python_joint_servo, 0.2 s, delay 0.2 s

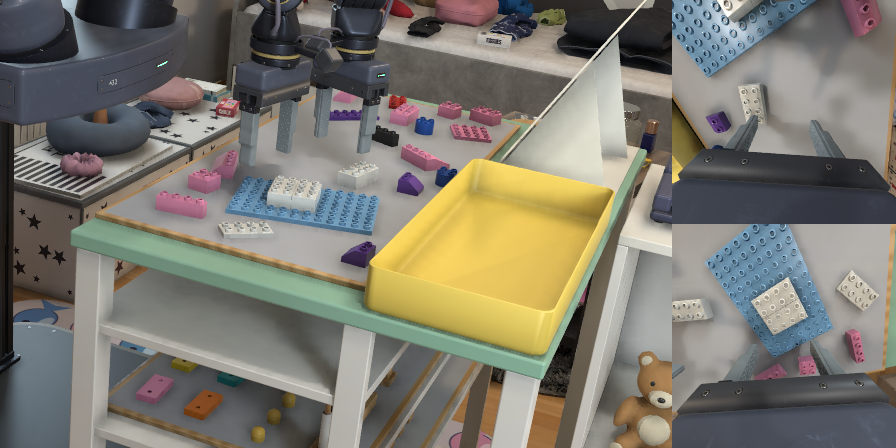R joints -29 48 -25 106 -4 33 25, 448 -144 74, 0 0 -100, -18 -98 0, 74. L joints -4 59 20 91 -49 50 -57, 493 28 60, 1 0 -100, -94 35 -1, 74. Torso joints 535. Base. Camera 1007 -1461 545, -30 88 -37, 92 36 12
right.servo_j([-0.506, 0.838, -0.439, 1.848, -0.067, 0.574, 0.430])
right.gripper.move(0.074)
left.servo_j([-0.073, 1.023, 0.345, 1.583, -0.859, 0.865, -0.987])
left.gripper.move(0.074)
torso.move(0.535)
base.move(0.000, 0.000, 0.000)

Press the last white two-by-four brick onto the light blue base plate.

right.servo_j([-0.575, 1.022, -0.391, 1.568, -0.015, 0.706, 0.537])
left.servo_j([0.074, 0.854, 0.191, 1.735, -0.758, 0.732, -0.628])
